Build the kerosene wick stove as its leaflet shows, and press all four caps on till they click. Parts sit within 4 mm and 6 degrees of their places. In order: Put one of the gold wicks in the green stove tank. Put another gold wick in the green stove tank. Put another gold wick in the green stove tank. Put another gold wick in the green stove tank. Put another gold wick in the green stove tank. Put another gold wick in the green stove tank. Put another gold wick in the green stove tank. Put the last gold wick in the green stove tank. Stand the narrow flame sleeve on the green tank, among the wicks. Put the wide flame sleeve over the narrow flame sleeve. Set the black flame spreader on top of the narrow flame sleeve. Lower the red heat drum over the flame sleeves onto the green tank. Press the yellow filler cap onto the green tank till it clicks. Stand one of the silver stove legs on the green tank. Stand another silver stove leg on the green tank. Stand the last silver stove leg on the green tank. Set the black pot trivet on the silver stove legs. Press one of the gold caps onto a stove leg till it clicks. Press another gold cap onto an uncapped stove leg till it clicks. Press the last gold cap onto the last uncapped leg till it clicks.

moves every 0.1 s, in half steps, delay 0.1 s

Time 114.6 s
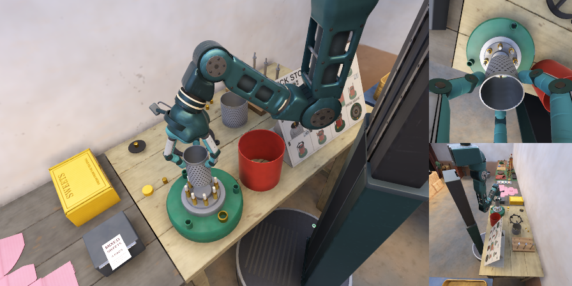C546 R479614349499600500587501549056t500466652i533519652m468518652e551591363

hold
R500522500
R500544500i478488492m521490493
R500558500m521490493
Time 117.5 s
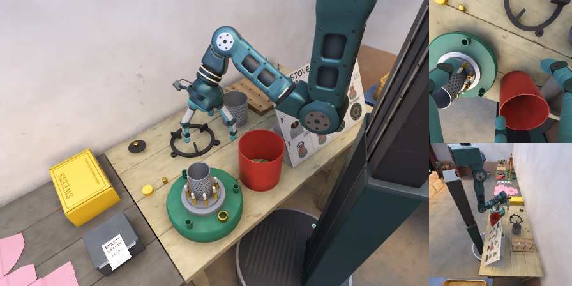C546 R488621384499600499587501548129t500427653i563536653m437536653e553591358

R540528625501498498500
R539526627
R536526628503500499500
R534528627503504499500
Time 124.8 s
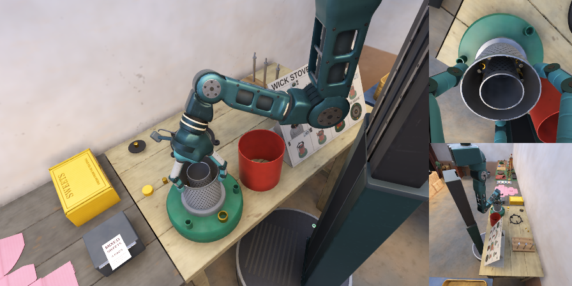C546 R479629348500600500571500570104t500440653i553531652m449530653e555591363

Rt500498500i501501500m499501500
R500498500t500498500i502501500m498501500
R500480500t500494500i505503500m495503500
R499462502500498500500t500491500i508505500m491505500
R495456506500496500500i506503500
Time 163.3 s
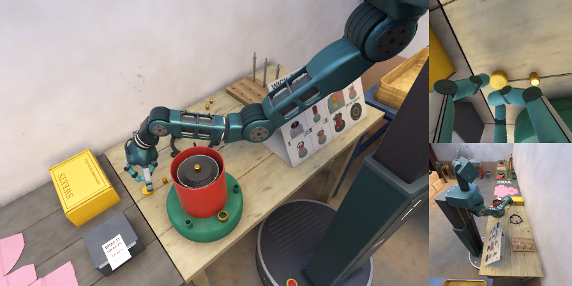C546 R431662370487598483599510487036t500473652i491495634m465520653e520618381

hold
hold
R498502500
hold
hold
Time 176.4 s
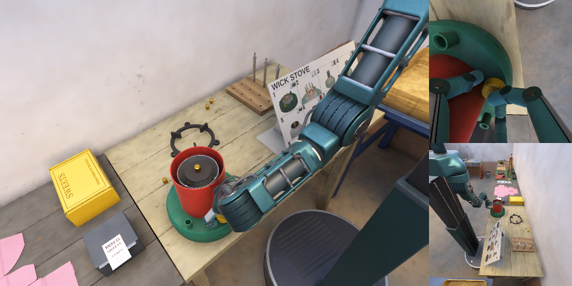C546 R496654329484598512491510401039t500463652i491495634m469518653e556583342

R502470502
R513474511m499500500
R521486522
R526498525
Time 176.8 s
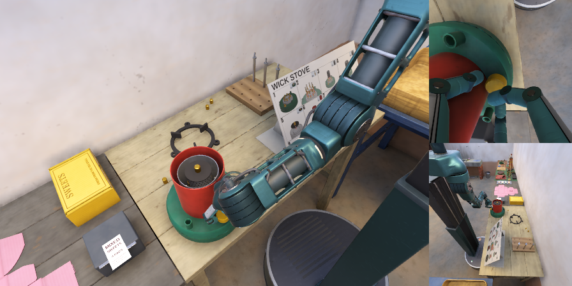C546 R497649330484598512491510401039t500463652i491495634m468518653e559586345

R524506523
R516516515
R505524505
R502532502
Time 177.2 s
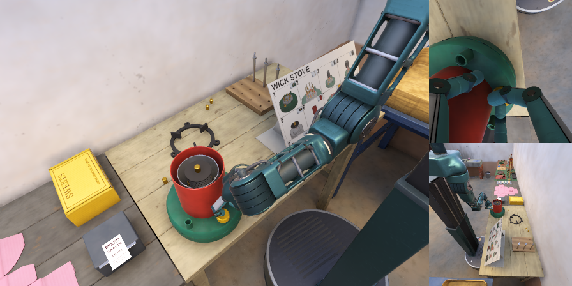C546 R501650334483598511491510401039t500463652i491495634m469518652e563588348

R503538503
R507536505
R507530505
R507516505
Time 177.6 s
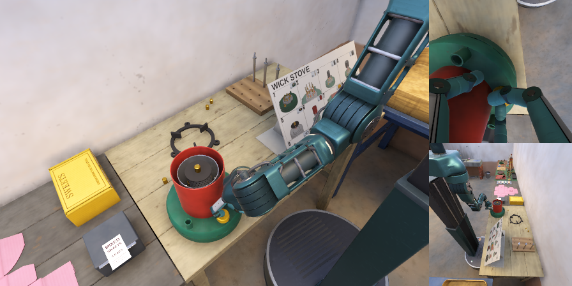C546 R500651334479597510490508401038t500463652i491495634m470518648e563588348

R507500503
R500490500m500500502
R494484493t500501500
R482486482502500498500
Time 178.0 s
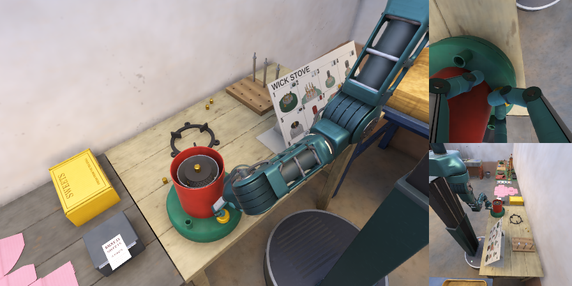C546 R501650334482598511491510401039t500463652i491495634m468518652e563588348

R473494473t500500501
R476508477t500499500
R484518485
R494524493
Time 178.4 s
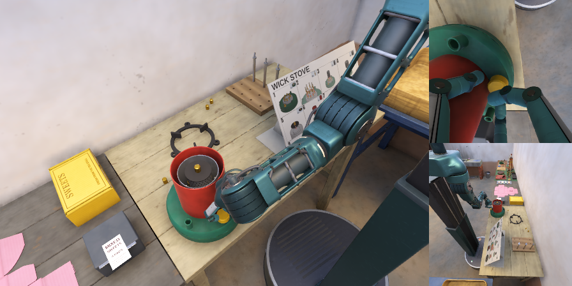C546 R496650329483598512491510401039t500463653i491495634m469518651e557584343

R500524498
R502516500
hold
hold
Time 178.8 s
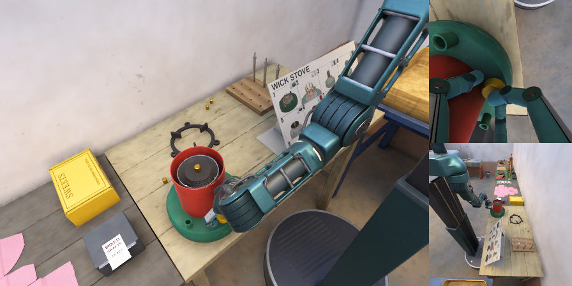C546 R496654329483598512491510401039t500463652i491495634m469518651e556584342

hold
hold
R500500502t500502501m502499501
hold
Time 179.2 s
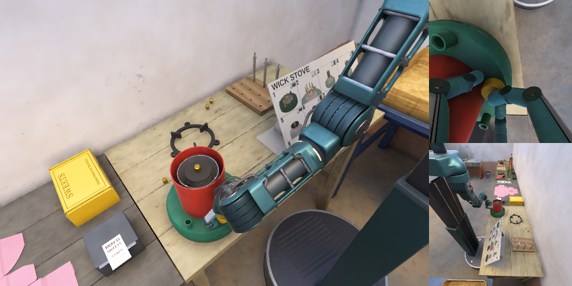C546 R496654329483598512491510401039t500463653i491495634m469518651e556584342

Rt500503500
Rt500504500m502499501
Rt500504500
Rt500504500m502499501
Rt500504499m502499500
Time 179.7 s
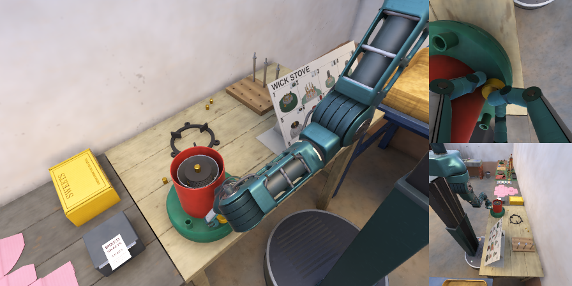C546 R496654329483598512491510401033t500469653i491495634m472516653e556584342

Rt500504499m502499500
Rm503498500
hold
Rt500502500m503498500
Rt500503500m503498499
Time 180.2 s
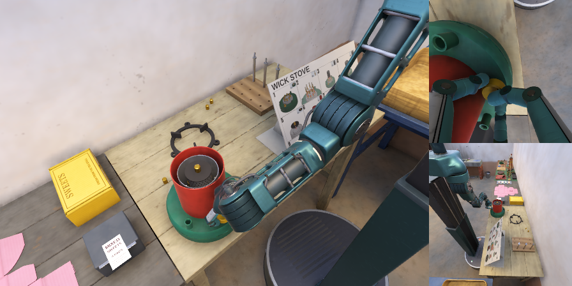C546 R496654329483598512491510401028t500473653i491495634m475514653e556584342

Rm504498499
Rt500503500m504498499
R500500498t500504499
Rm504498499
Rt500502499
R500500498t500501499
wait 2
R500494498
R500490500
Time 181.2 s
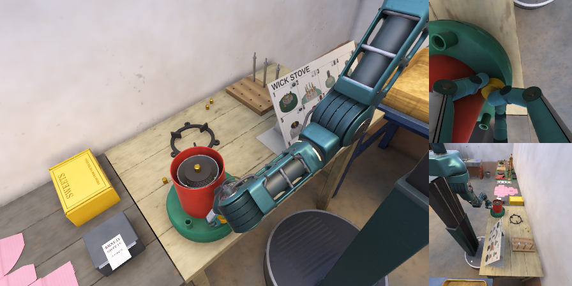C546 R496654328483598512491510401028t500471653i491495634m476514653e556584342

R500492500
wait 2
Rt500498499m498501499
hold
Rt500498499
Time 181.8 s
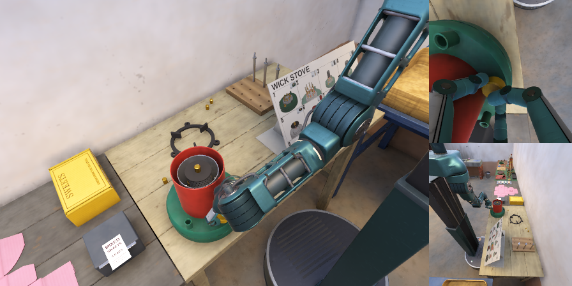C546 R496653328483598512491510401030t500470652i491495634m475514653e556584342

Rt500497499m497502500
Rt500495500m496502501
Rt500495501
Rt500496501m497502500
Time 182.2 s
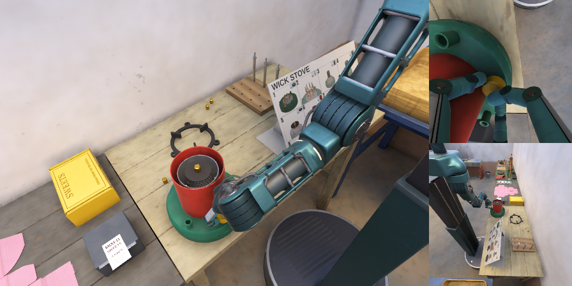C546 R496653328483598512491510401035t500465652i491495634m472516653e556584342

hold
Rm498501500
Rm498501500
hold
Rt500501500
R500496500
R500482500
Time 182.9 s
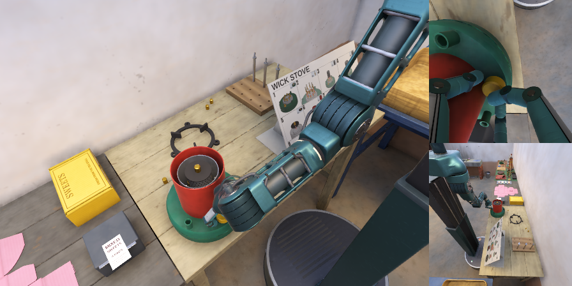C546 R496653328483598512491510401039t500463653i491495634m468518653e556584342

R502466502
R510466506500494498500
R519474512497488497500
R529484518497484495500
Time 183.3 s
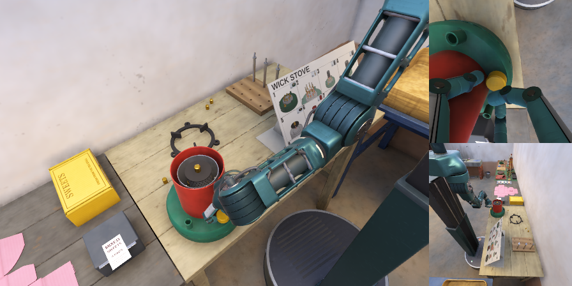C546 R497647329484598511494510401039t500463653i491495634m468518653e560586345

R531490522499482496500
R520496516500488498500
hold
R500500500
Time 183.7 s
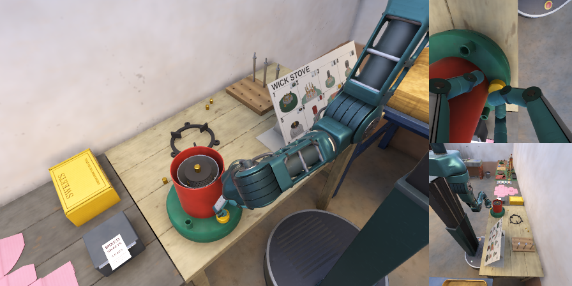C546 R502645333485599507504508400039t500463653i491495634m468518653e565589349

hold
R502500502500498500500t500503500i521512516m503498500
R512498510500492500500t500509500i527516519m508496500
R526494523500484500500t500512500m511494500
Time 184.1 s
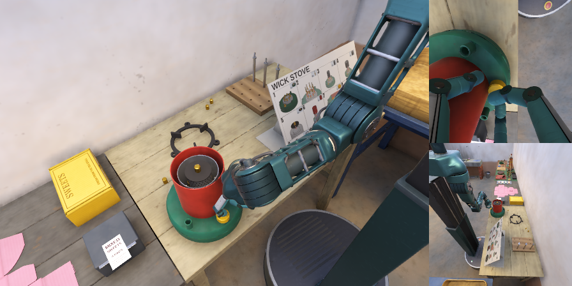C546 R502645333485599507505508400036t500464653i494497637m469518653e565590349

R545492543500474498500t500512500m511494500
R555490563499466496500t500502499i501500500m504498498
R549488583499466496500t500506497i491495496m509495496
R534486597500472498500t500501500i499500500m502499500
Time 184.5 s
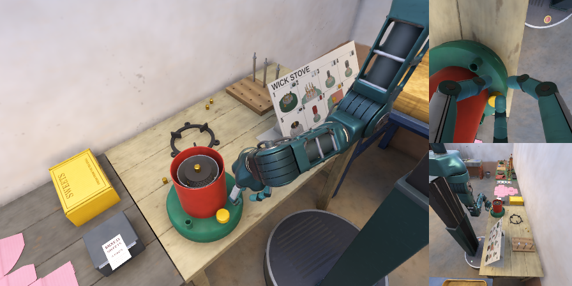C546 R512643343486599504526507404027t500476652i516509652m480512652e582595362

R509482607500484498500t500508498i495497497m508495497
R486480614500498498500t500511496i490494494m513493494
R468480616500510498500t500499501i505503502m499501502
R458482614502516498500t500495503
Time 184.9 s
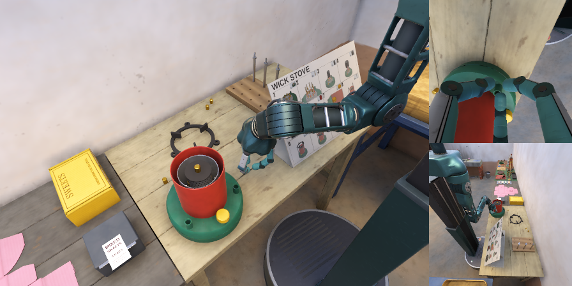C546 R513639367487599501534505406005t500486649i507504647m491505648e588596367

R453480611502522498500
R455480610502526498500
R462480613502528498500
R472482613502530498500
